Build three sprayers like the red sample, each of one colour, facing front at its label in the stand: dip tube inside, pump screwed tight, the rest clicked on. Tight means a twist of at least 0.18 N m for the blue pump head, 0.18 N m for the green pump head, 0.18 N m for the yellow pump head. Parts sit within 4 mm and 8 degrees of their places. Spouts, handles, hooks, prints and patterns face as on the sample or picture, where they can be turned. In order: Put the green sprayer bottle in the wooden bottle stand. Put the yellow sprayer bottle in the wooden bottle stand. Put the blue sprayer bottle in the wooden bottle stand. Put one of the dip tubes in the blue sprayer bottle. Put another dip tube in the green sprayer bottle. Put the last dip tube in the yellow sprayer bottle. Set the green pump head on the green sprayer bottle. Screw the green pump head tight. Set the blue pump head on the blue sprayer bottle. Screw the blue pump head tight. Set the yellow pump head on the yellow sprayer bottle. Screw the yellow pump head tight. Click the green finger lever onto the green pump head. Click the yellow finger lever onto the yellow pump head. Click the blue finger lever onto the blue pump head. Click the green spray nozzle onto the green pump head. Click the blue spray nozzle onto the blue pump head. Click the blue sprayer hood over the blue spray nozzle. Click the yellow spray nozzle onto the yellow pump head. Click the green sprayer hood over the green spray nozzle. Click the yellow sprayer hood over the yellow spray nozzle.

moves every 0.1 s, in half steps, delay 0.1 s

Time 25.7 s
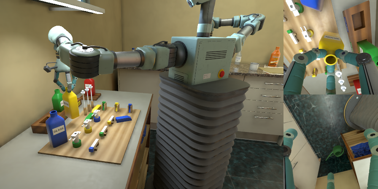C521 R626546575500600500414500448142t500418647i571541647m429541647e690486544 L416569439500600500401500483020t500519646i515491646m484491646e460526383

L471474606500402500500m518509490
L471472606500402500500
L471472606500402502500
L469474608500402502500
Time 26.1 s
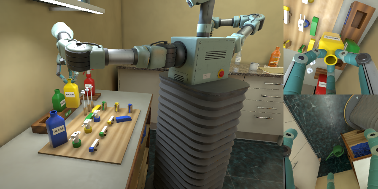C521 R626546575500600500414500448142t500418647i571541647m429541647e690486544 L410564459501600500431500428020t500518646i515491646m484491646e449525401

L469476608500404502500e467484614
L467478606500404500500e473476618
L463484600500402500500e483472614
L459496594500402502500e489480616
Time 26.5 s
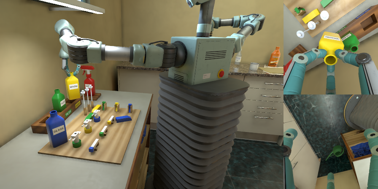C521 R626546575500600500414500448142t500418647i571541647m429541647e690486544 L402560482501600499495500400020t500518646i515491646m484491646e441521428

L453518581500406502500e497492608
L443538565502410502500
L444550543502426502500
L456550521502450502500
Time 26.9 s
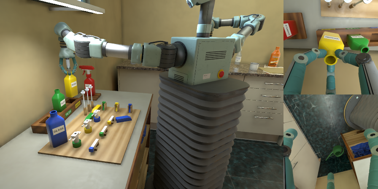C521 R626546575499600500414499448142t500418647i571541647m429541647e690486544 L392566496501600500551500414020t500518646i515491646m484491646e441521447

L474536504500474502500
L490516496500488502500t500489495i485510491m515506493
L500502498t500491496i487509493m513505494
hold
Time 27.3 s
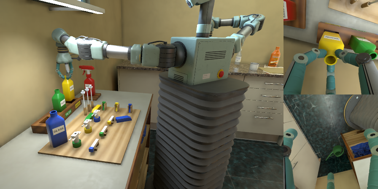C521 R626546575500600500414500448142t500418647i571541647m429541647e690486544 L388572497500600500561500421020t500518646i515491646m484491646e441523451

hold
L504504500502502498500
L502514498502502496500
L502522498502502496500
